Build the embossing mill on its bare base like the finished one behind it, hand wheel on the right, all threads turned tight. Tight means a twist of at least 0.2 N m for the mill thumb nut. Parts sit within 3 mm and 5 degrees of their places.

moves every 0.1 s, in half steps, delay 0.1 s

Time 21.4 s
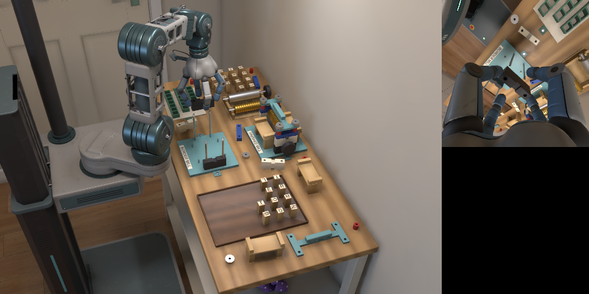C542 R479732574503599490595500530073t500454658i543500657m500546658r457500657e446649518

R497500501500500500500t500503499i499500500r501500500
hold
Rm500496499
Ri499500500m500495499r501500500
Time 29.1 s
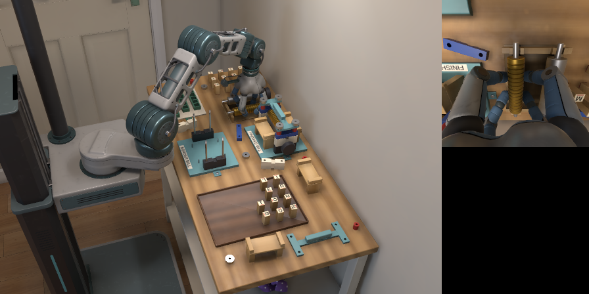C542 R521771610500600500546500589042t500470656i531500657m500531656r470500656e479675560

Rt500500501i499500500m500499500r501500500
Rt500498500i502500500m500502500r498500500
Rt500496500i504500500m500504500r496500500
Rt500491500i508500500m500508500r491500500
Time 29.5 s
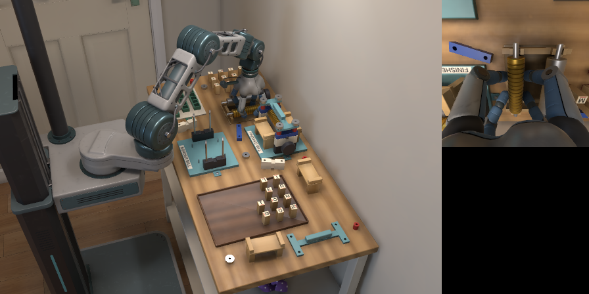C542 R520771608500600500546500589044t500469657i533500657m500533657r469500657e479674559

Rt500490500i509500500m500509500r489500500
Rt500493501r493500501
Ri502500500m500502500
hold
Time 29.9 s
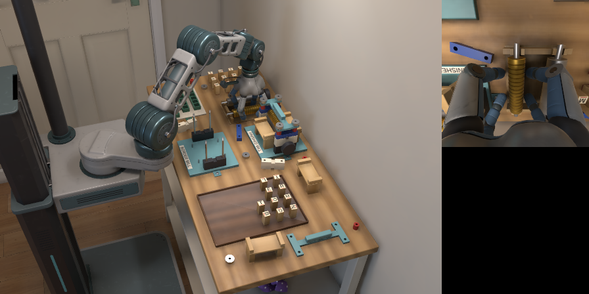C542 R520771608500600500547500589064t500459657i542500657m500542657r459500657e479674559

hold
R500472500e496496490
R498448506
R489442532
R481458564
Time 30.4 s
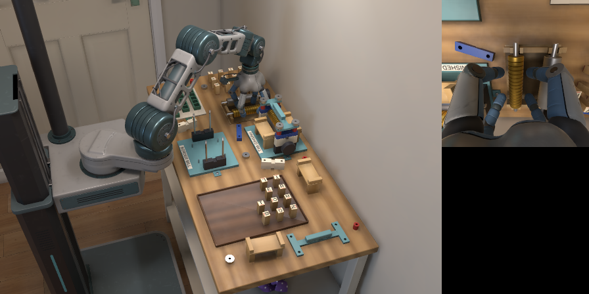C542 R520767609500600500546500589065t500458658i542500657m500542657r458500658e478673557

R478482575
R481498564
R487504542
R491504527
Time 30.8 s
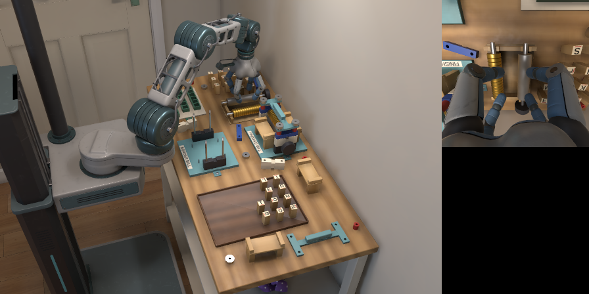C542 R517760620500600499546501589065t500458658i542500657m500542657r458500658e476674566

R495502513
hold
hold
hold
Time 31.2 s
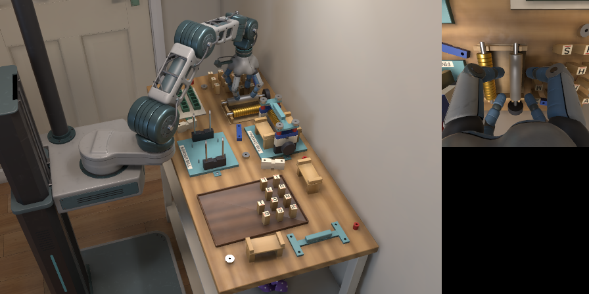C542 R515761625500600500547500589065t500458658i542500657m500542657r458500658e476675569

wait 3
R502518501
R504536501
R504542501
R502536501t500506500i494500500m500495500r506500500
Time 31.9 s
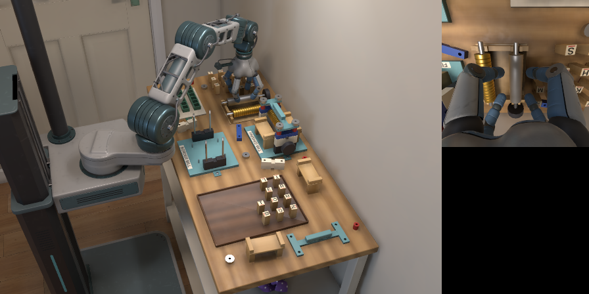C542 R516765625500600500546500589065t500458658i542500657m500542657r458500658e477676570

R500526500t500504500i498500500m500498500r502500500
R500518500t500507498i491500498m500491498r510500497
Rt500505500i496500500m500496500r505500500
R498502499i496500500r504500500
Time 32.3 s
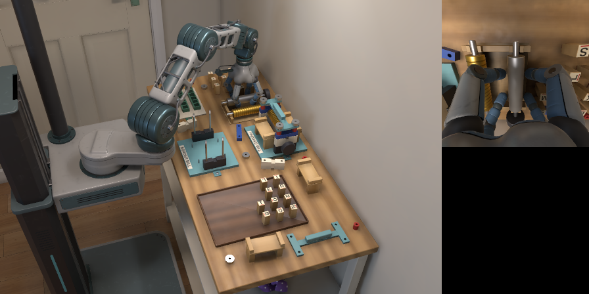C542 R516771626500600500546500589056t500463657i538500657m500538657r462500657e478678571

Rt500503501i497500501m500498501r502500501
Rt500503500i496500500m500497500r504500500
Rt500500499i501500500m500496500
R500488500t500505498i493500498m500493498r507500498
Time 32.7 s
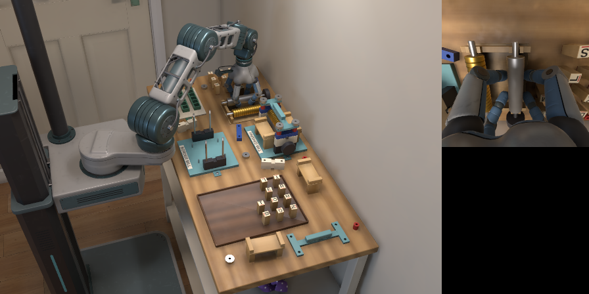C542 R516771626500600500546500589048t500467658i534500657m500534657r467500658e478678571

R501464498t500513495i481500493m500482493r518500493
R494434487500508500500t500520492i470500486m500472487r528500486
R486410466500524500500t500519492i470500485m500472486r528500486
R475398443500538500500t500515494i476500488m500480490r518500491e471444432
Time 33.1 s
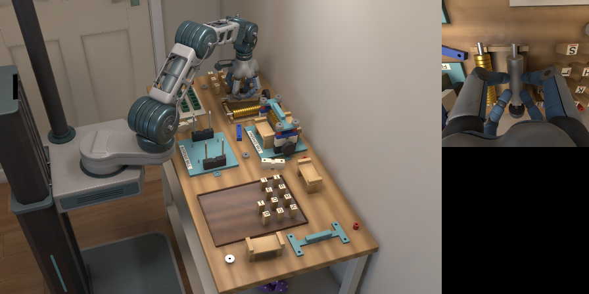C542 R515762624500600500550500587018t500480652i518500652m500517651r485500650e476675569

R471392432500544500500t500486507i519500509m500518509r480500510
R465398421500550500500
R460412413499558502500
R455436398499566502500
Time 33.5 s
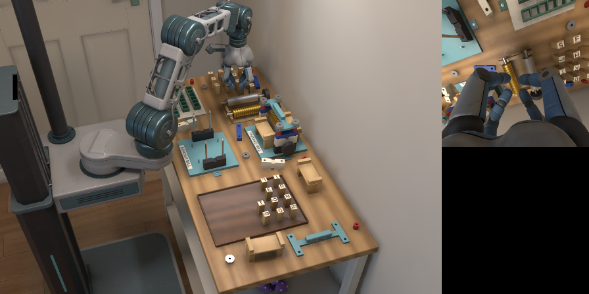C542 R508741610501600500575499566035t500472657i526500656m500526656r475500656e469663554

R449464385499574502500
R444486376499580502500t500499500
R445494374499582502500
R445494373499582502500
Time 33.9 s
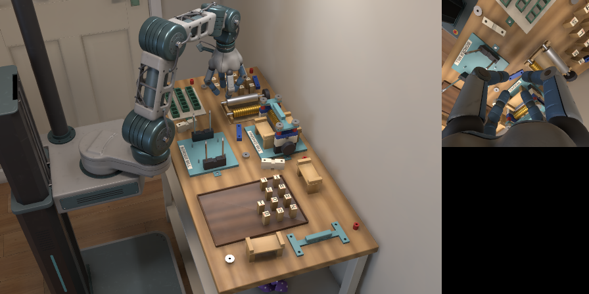C542 R498734586501600501598499518041t500470658i530500657m500530657r470500657e457653532

R444494372499582502500
R450514387499574504500
R461548415499556504500
R476568447499536502500
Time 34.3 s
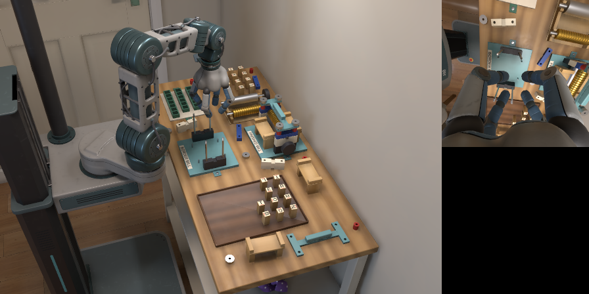C542 R487735562501600500594500465042t500469658i530500657m500530657r470500657e444649510

R487568473499518502500
R496554488499508502500
R500536496
R500518500
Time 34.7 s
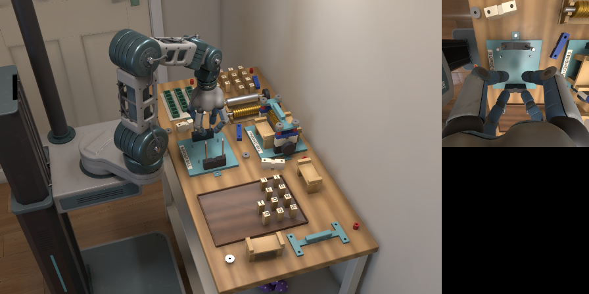C542 R484748557500600500588500453042t500469658i530500657m500530657r470500657e443649508

hold
hold
hold
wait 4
R506476511500492500500t500491500i510500500m500510500r490500500
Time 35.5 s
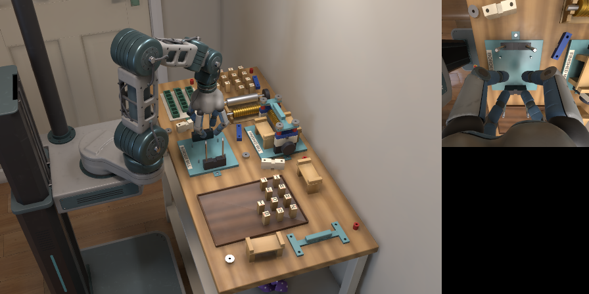C542 R484749557500600500588500453042t500469658i530500657m500530657r470500657e444649509

R514452529501480498500
R528446559501462498500t500493500
R539456587502446501500i503500500
R551476611502430501500
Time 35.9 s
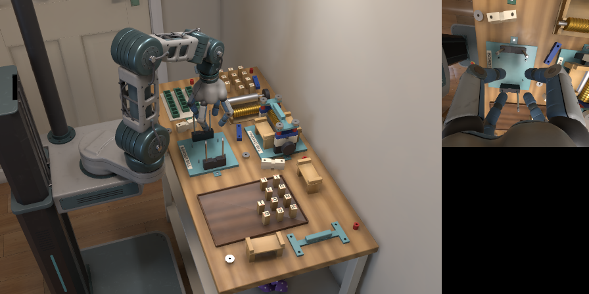C542 R486743561500600501593500462057t500462658i538500657m500538657r462500658e445649511

R555498621502422501500
R557524622503422499500e568534605
R556544619503424497500
R553556614505426498500
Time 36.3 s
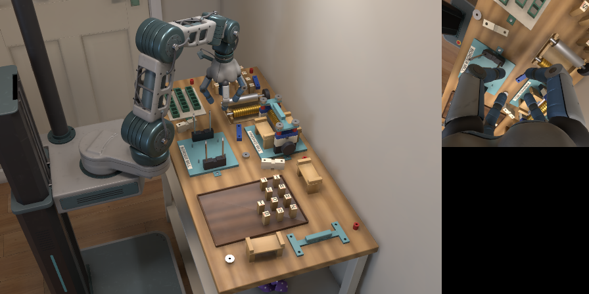C542 R499740587499600502598501518061t500460658i540500657m500540657r460500658e458653530

R552560613505428498500
R552562611504430495500
R548558605504432495500
R540550589505444498500
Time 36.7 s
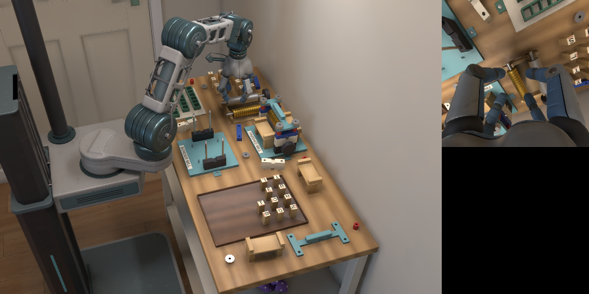C542 R508750607498600503580500560061t500460658i540500657m500540657r460500658e471664552

R533540569505456498500
R523526544503470497500
R513514527503482497500
R506508513501492498500
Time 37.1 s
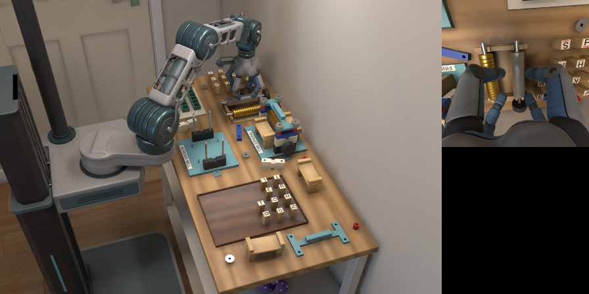C542 R517760624498600504551497586061t500460658i540500657m500540657r460500658e478674566

hold
hold
hold
hold
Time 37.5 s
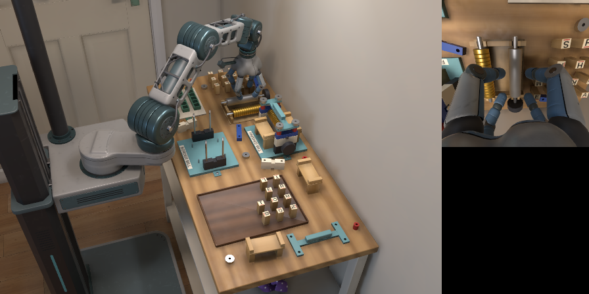C542 R518761626499600505548497588061t500460658i540500657m500540657r460500658e478675567

hold
hold
R502514501
R501528503
R501538503
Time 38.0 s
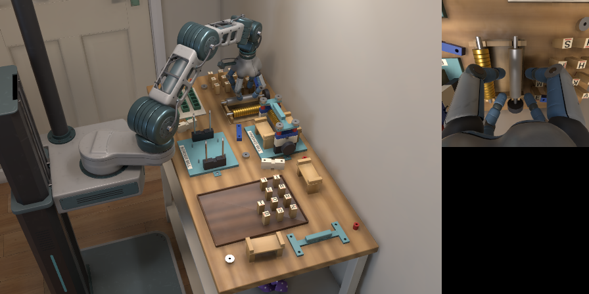C542 R518763626499600505548497588061t500460658i540500657m500540657r460500658e478675567

R499536502t500506500i495500500m500495500r506500500
R500530500t500503499i497500499m500497499r504500499
R500522500t500510497i485500496m500485496r515500496
Rt500505500i496500500m500496500r505500500
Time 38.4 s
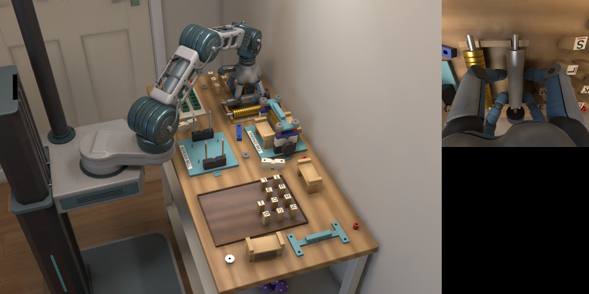C542 R518770626499600504548497588053t500464657i536500657m500537657r464500657e480678569

Rt500500501i502500501m500503501r499500501
Rt500505498i491500497m500490497r511500496
Rt500515493i476500489m500475489r525500488
Rt500521490i467500483m500466483r533500482
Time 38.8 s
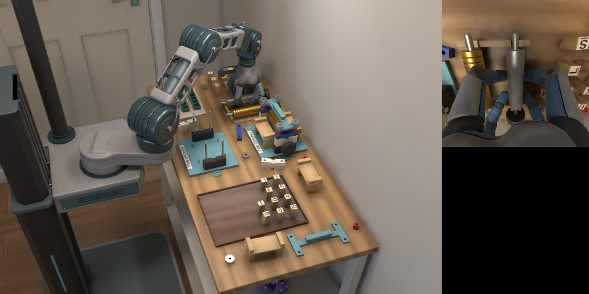C542 R518771626499600505548497588048t500467657i534500656m500534657r468500657e480679569

R500494500t500519491i469500484m500469484r531500484
R500480500
R500468500t500518492
R500464500
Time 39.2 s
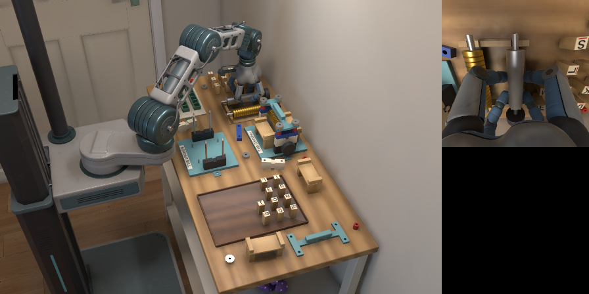C542 R518769626498600504548497588042t500470655i531500656m500531656r470500656e480678569

R500468500
R500476500
R500484500
hold
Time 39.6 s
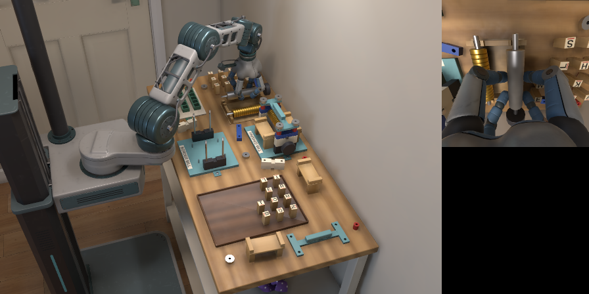C542 R518764626499600505548497588042t500470655i531500656m500531656r470500656e479676568

hold
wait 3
R497474497
R494450489500504500500
R486426466500520500500e481466456
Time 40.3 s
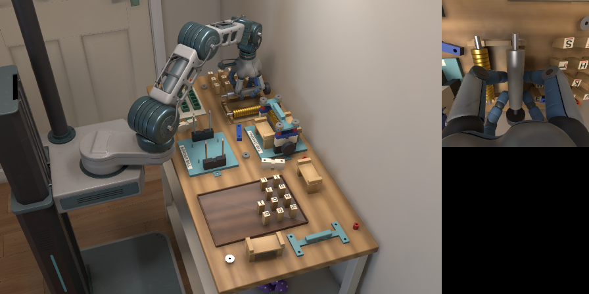C542 R518762626498600504548497588042t500470655i531500656m500531656r470500656e478675567

R474416440500538500500e470450434
R467406422500548500500
R461408413500554500500
R457426403497560501500
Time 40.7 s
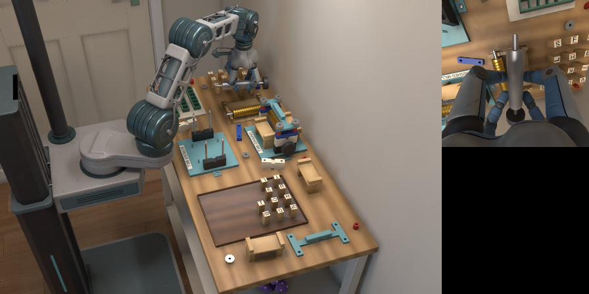C542 R514748618500600505563497578042t500470655i531500656m500531656r470500656e472665556

R452448388497568501500
R449470380500572500500
R446484377500574500500
R444490376499576502500
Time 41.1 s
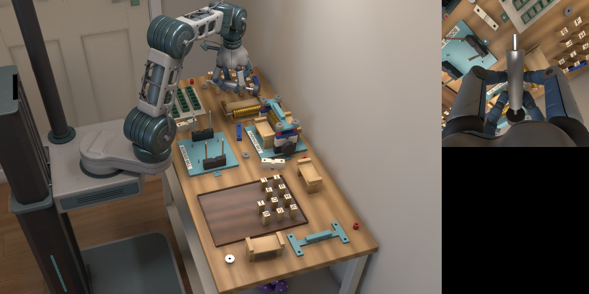C542 R503734595502600505593496537042t500470655i531500656m500531656r470500656e460654535

R446492377499576502500
R446494377500576500500
R447500380500572500500
R458530406499558502500
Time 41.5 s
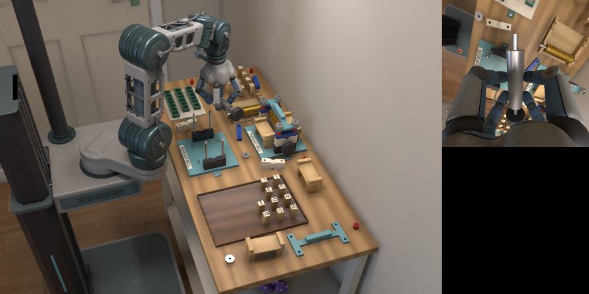C542 R492733570505600504599496484042t500470655i531500656m500531656r470500656e446649513

R471560437499540502500
R486570466497522501500i470501484m500469483r530501484
R493558484
R498538495500502500500
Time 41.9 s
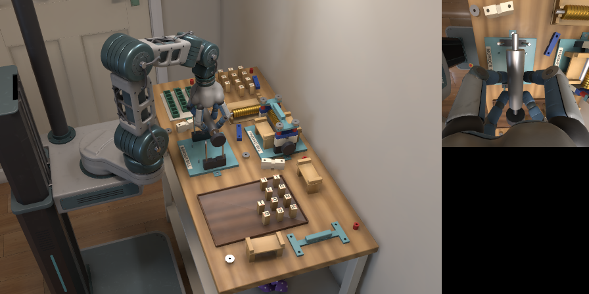C542 R485743555505600502589496454042t500470655i531500655m500531656r470500656e439649503

R500522500
R500508500
hold
hold
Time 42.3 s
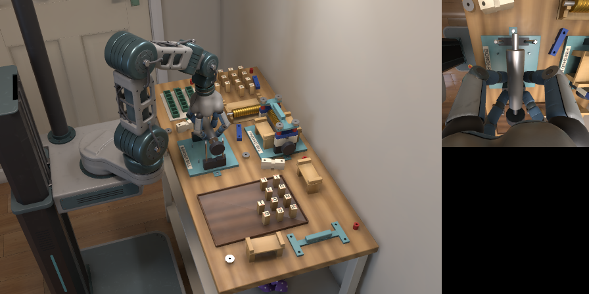C542 R485749555505600502588496454042t500470655i531500655m500531656r470500656e441649505

Rt500517493i470501485r530501485
Ri470501485r530501485
Ri470501484r530501484
Ri470501484r530501484
Ri470501484r530501484
Ri470501484r530501484
Ri470501484r530501484
R498498499i470501484r530501484
R498508499i470501484r530501484
R500528500498500499500i470501484r530501484
R500546500i470501484r530501484
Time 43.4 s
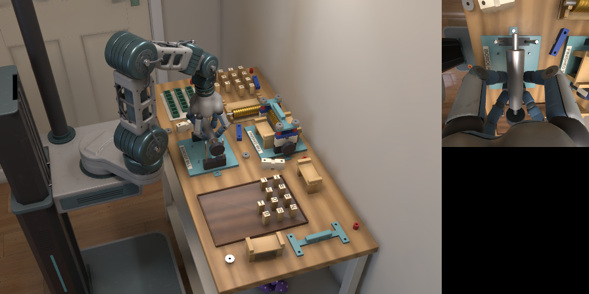C542 R485751554505600502589496454042t500470655i531500655m500531656r470500656e441649506

R499554502498502499500i470501484r530502484
R498548499i470502484r530502484
R500536500i470502484r530502484
R500526500i470502484r530502484
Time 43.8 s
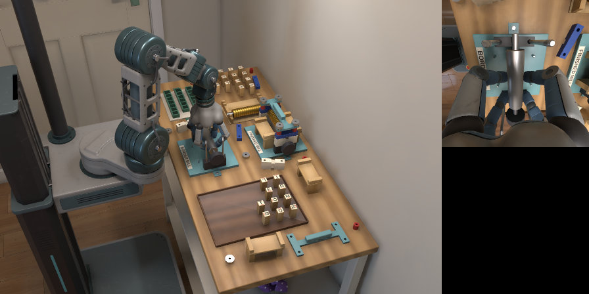C542 R485762554506600501588495453042t500470655i531500655m500531656r470500656e446649512

R500518500i470502484r530502484
R498516499t500509497i484501494m500483493r516501494
R498514499t500501500i501500500m500501500r501500500
R500510500t500498500i502500500m500502500r498500500
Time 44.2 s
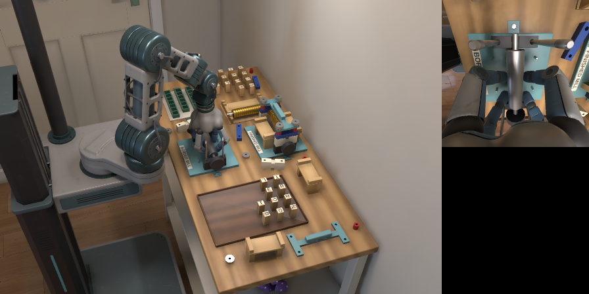C542 R485766555506600501588495453043t500469656i531500656m500532656r469500656e448650515

Rt500496500i504500500m500504500r496500500
Rt500496500i503500500r496500500
Rm500503500
hold
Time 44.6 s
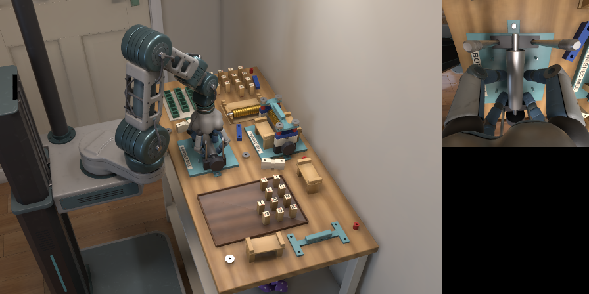C542 R485767555506600501588495453053t500464656i536500656m500536656r465500656e449650516

R498496499i501500500r498500500
R498474499t500497501i503500501m500502501r497500501
R499446502499498502500t500501501i498500501m500498501r502500501
R494414509499486502500t500502501i498500501
R490394520497472501500t500503501i497500501m500496501r504500501
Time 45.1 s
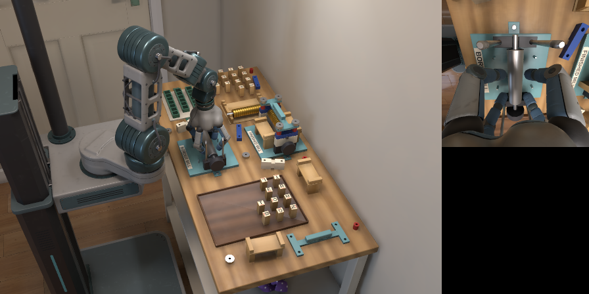C542 R485762555505600501588496453056t500463657i537500657m500538657r463500657e446649512

R480392535497452501500t500501500i498500500m500498500r503500500
R472406549495434502500t500509497i486500495m500486495r514500495
R465444561495414502500t500503499i495500498m500495498r506500498
R458478572495402502500t500508498i488500496m500488496r512500496
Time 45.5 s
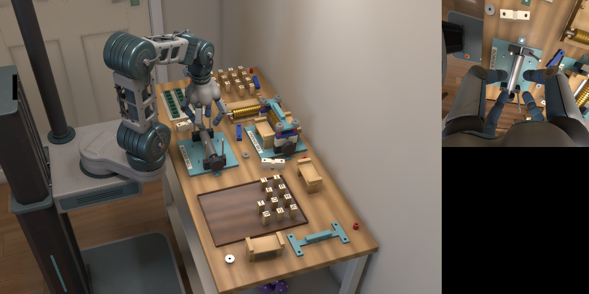C542 R481741561505600501598496483045t500468656i531500656m500532656r470500657e440649505

R455498575495396502500t500497502i506500503m500506503r493500503
R457504575497396503500t500496502r492500503
R458516572497400503500
R461532566499406504500m500503501
